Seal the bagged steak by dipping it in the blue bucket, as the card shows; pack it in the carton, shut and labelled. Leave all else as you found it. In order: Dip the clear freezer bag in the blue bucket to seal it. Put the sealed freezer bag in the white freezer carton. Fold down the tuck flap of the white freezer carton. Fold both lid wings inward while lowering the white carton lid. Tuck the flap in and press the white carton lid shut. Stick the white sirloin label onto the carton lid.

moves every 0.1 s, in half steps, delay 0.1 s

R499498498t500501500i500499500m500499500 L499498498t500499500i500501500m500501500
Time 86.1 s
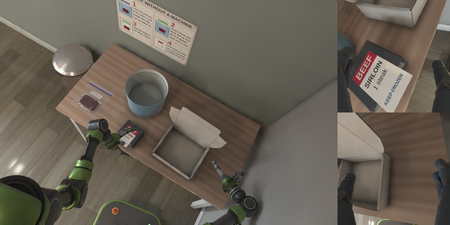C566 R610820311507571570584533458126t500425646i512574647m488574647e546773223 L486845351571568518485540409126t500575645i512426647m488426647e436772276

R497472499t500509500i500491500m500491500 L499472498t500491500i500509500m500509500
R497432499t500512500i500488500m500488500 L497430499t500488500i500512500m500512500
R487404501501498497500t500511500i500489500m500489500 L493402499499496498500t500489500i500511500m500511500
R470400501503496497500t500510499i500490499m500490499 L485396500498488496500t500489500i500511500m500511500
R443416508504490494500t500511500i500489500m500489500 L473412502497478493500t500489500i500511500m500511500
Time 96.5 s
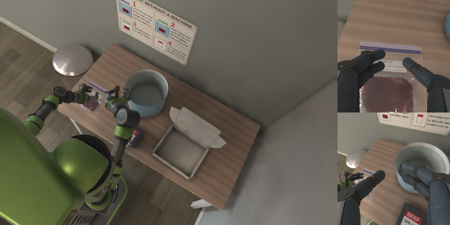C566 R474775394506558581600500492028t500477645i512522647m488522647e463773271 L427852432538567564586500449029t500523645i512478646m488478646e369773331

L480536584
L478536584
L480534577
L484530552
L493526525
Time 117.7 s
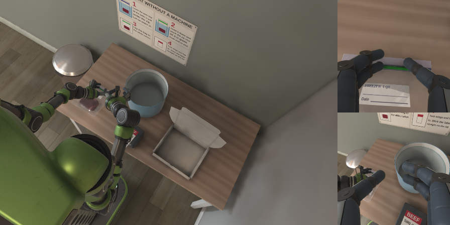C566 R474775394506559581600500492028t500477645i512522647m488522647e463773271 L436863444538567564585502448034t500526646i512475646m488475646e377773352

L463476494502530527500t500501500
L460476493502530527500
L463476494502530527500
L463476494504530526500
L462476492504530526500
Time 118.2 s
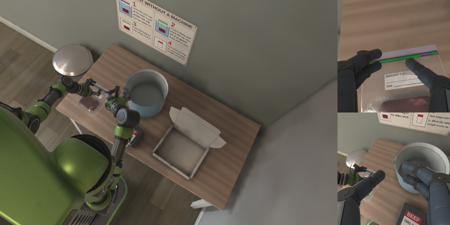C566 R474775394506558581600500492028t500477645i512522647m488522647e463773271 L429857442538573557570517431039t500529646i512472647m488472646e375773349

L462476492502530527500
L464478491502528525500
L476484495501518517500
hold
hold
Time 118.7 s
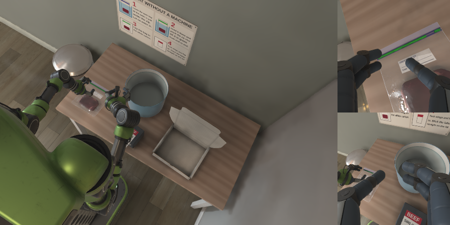C566 R474775394506558581600500492028t500477645i512522647m488522647e463773271 L421853441536578551550530419039t500529646i512472647m488472646e374773348

L499498498
L499498498
R498502496t500495500i500504500m500504500 L501502497
R488518486504494494500t500492500i500508500m500508500 L510518503
R475538476505488487500i500507500m500507500 L521536504
R466552469506484482500 L526548506500502500500
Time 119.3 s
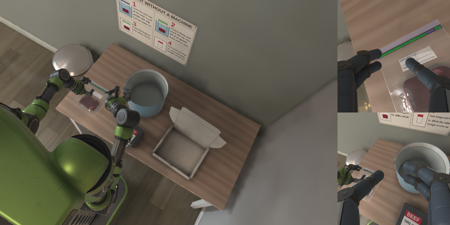C566 R474775393506558581600499493035t500473645i512525647m488525647e463773270 L421854441535579551549531418039t500529646i512472647m488472646e374773348

R464556465508482482500 L526548506
R464556465508482482500 L517542504
R464556465508482482500 L509530501
R464556465508482482500 L501518497
R464556465508482482500 L496506500
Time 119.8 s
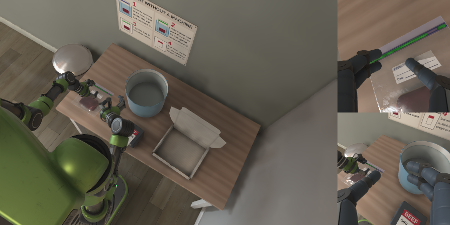C566 R466787387503553585599486505043t500469645i512530647m488530647e461770258 L426863442535579550548531418039t500529646i512472647m488472646e377772356

R464556465508482482500 L473502509503506501500
R464556465508482482500 L449500517505512502500t500501500
R464558465508482482500 L430500518507518501500
R463556468508482482500 L420500511509520501500
R463558468508482482500 L419500498509520501500
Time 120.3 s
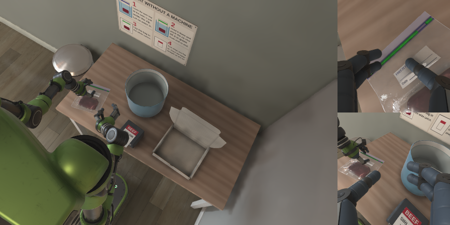C566 R458800380498548588594471517043t500469645i512530647m488530647e461767249 L419864444538578550543533416039t500528645i512472647m488472646e376772358

R463556468508482482500 L419500486510520503500
R464556465508482482500 L424500473508520503500
R466556464508482482500 L428500460508520503500t500502501
R466556464508482482500 L438500448510520503500
R464556465508482482500 L445500440510522503500
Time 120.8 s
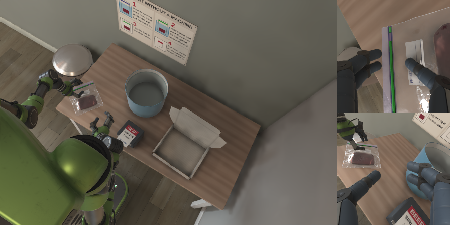C566 R450812373493543590586457527043t500469645i512530647m488530647e465765243 L403864442546575548530538413038t500528645i512472647m488472646e372772355

R464556465508482482500 L457500431510522503500
R464556465508482482500 L465500426510522503500t500503500
R465556467508484482500 L478500420509522501500
R465556467508484482500 L488498418509522501500t500504501
R465556467508482482500 L500498420509522501500
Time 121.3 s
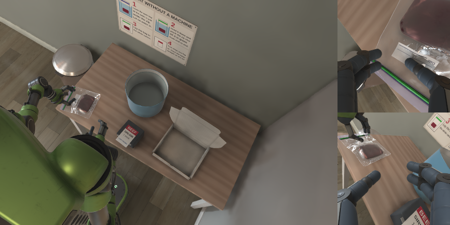C566 R442825366487539591575444535043t500469645i512530647m488530647e471764241 L394863428553572546516545412038t500527645i512472647m488472646e371774343

R465556467508482482500 L511498420509522501500t500504501
R466556469508482482500 L520500423511524500500
R464554469506482482500 L527500424511524500500
R462552477505484485500 L535500427511524500500
R461548484505488487500 L540500429511526500500t500504500
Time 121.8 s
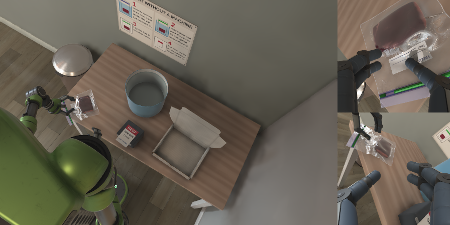C566 R434837359480536591561432540043t500469645i512530647m488530647e480764243 L396863411560568542501552414039t500528646i512472647m488472646e373773329

R459544495504490490500 L542500433512526497500
R456540503503492492500 L537500442512524497500
R453536513 L525500460508518499500
R452534520 L513496479t500504501
R452530526499498498500 L503478492502504499500
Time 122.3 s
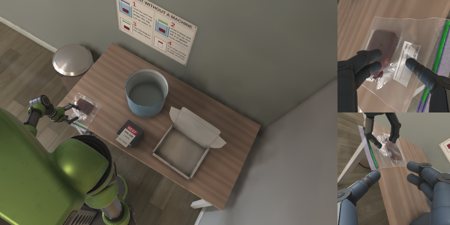C566 R425847358476534591553426542043t500469645i512530647m488530647e485767253 L404863398567565536487558420039t500529645i512472647m488472646e373772319

R451530529 L493458499501502497500t500504501
R451528529 L460454501505508487500t500500501
R451528529 L424462503511516478500t500497500
R451528529 L395472506514522471500
R451528529 L384476506517524467500
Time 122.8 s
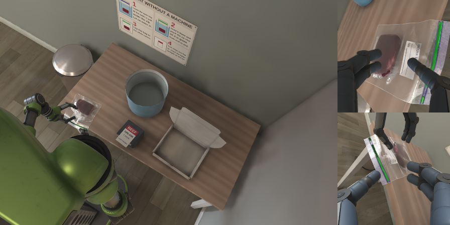C566 R415853364475535591552426543043t500469645i512530647m488530647e480771265 L399856398573559534486562423042t500531646i512472647m488472646e376771318

R451530529 L377478507516524465500
R451528529 L383480505517524467500
R451528529 L417484504510518477500
R452526526 L457490500
R468518517 L488496498501504497500
